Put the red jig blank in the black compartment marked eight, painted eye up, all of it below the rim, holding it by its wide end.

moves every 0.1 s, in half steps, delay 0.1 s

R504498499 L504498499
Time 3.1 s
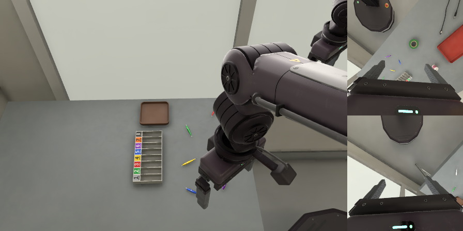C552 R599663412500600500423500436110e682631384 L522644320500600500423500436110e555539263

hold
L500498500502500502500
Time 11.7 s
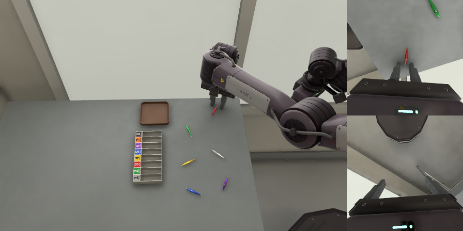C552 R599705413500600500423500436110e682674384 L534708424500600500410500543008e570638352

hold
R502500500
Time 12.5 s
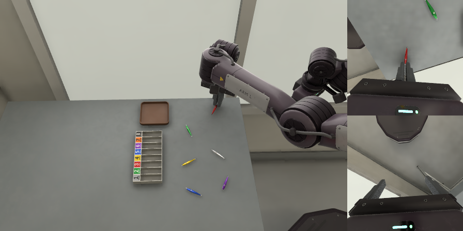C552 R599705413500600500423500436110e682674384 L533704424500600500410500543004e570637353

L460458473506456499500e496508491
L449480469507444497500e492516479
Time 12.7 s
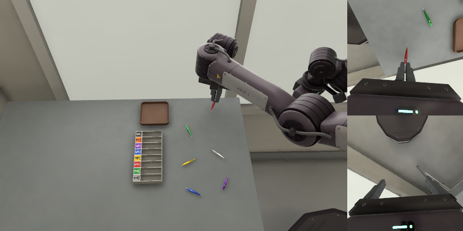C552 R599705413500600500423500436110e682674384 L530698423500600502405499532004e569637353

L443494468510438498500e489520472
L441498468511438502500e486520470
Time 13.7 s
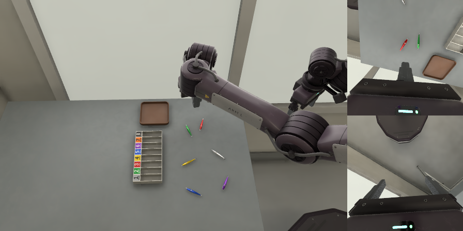C552 R599705412500600500423500436110e682674384 L514695415498599510403500477000e567643346

L506500491498462500507
L506500489498450500500
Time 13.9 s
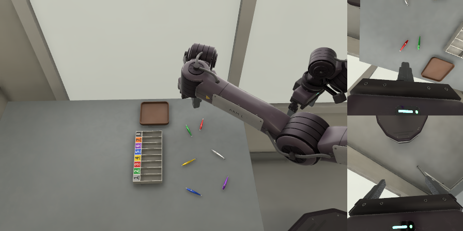C552 R599705412500600500423500436110e682674384 L515696414497599510406500466000e569645346

L506500487498444498500
L505500485498440498508
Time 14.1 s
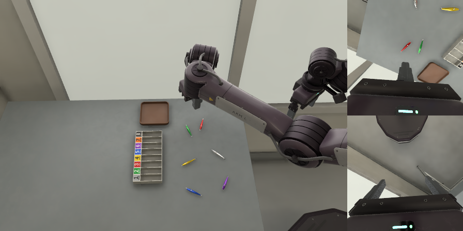C552 R599705413500600500423500436110e682674384 L515696413495600508415500447003e571648345

L503500485498440498500
L505500485498440498505
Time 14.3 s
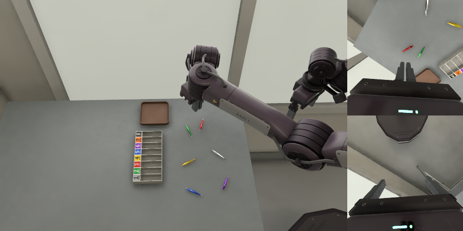C552 R599705413500600500423500436110e682674384 L515696411494600506430500429004e574650345

L505498485500440500500
L505500485500442500506
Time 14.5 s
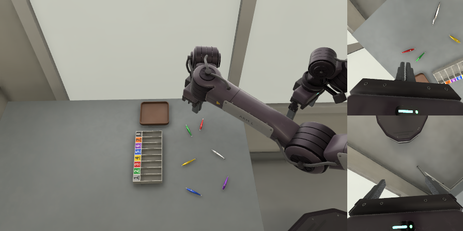C552 R599705412500600500423500436110e682674384 L515696410494600504443500418004e574651344

L506500487500442498500
L506500487499440496500
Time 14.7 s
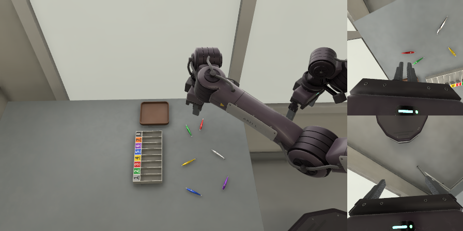C552 R599705412500600500423500436110e682674384 L515697408494600502468500405010e577654343

L505500485500440498500
L505500485500442498503
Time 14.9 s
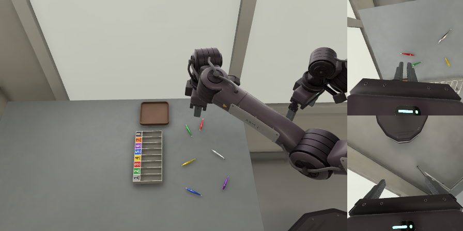C552 R599705413500600500423500436110e682674384 L516697407495600501492500400010e578655342

L506498487500442498500
L506498487500440498500
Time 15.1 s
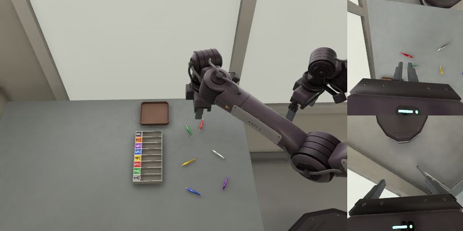C552 R599705412500600500423500436110e682674384 L516697405496600500514500401013e579656341

L506500487500440498500
L506500487502440498503
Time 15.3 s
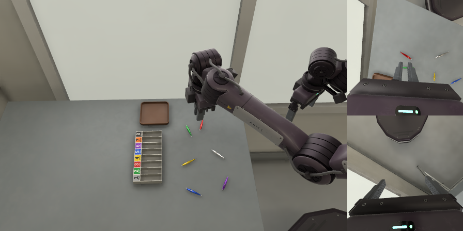C552 R599705412500600500423500436110e682674384 L516697404497600499537500407013e580657341

L506500487502442500500
L506500487502442500500
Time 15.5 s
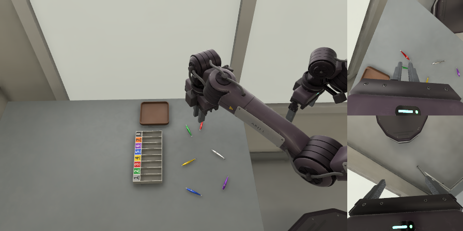C552 R599705413500600500423500436110e682674384 L516697403498600499553500415016e580658340

L506498487502440498500
L506498487502442498500
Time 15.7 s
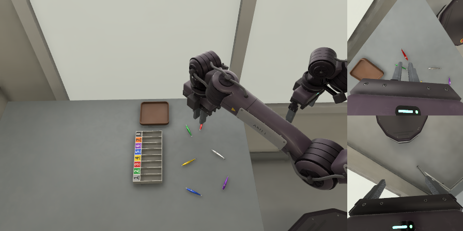C552 R599705412500600500423500436110e682674384 L517698401499600499575500433016e581660338

L504498489502446500500
L504500489500454500503
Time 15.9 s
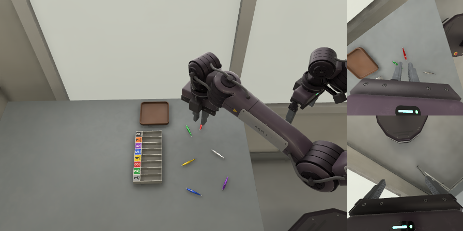C552 R599705412500600500423500436110e682674384 L517697400500600500588500452016e581661337

L504500491500466500500
L503498495500478500500
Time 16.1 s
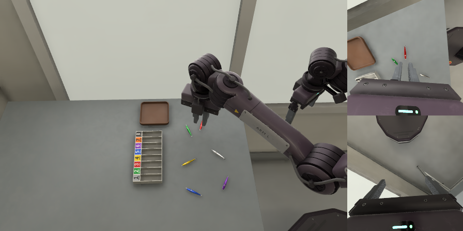C552 R599705412500600500423500436110e682674384 L517698398500600500594500467016e582661337

L504496497500488500500
L502496500500496500503
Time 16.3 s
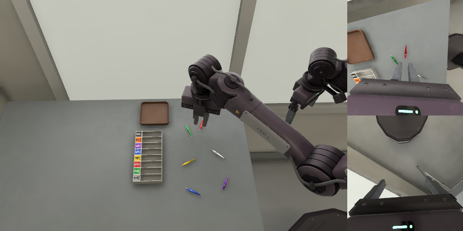C552 R599705412500600500423500436110e682674384 L517698398500600500596500473016e582661336

L502498500500500500503
hold
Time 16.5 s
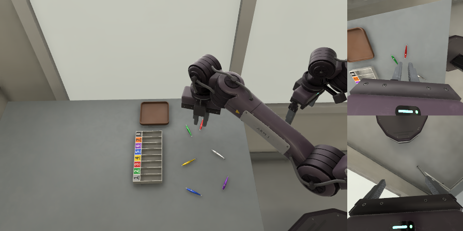C552 R599705412500600500423500436110e682674384 L517698398500600500597500475019e581661336

hold
hold
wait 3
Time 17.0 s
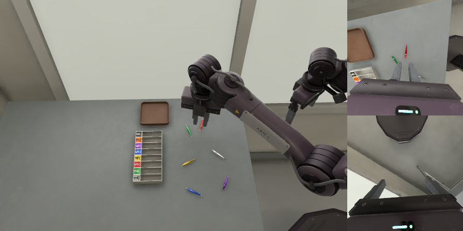C552 R599705412500600500423500436110e682674384 L517698398500600500597500474019e581661336

hold
L502498502
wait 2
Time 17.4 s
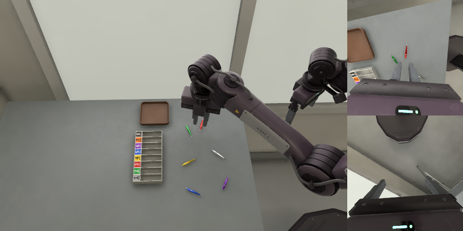C552 R599705413500600500423500436110e682674384 L517698398500600500597500474019e581661337

hold
L504508499
L504520499
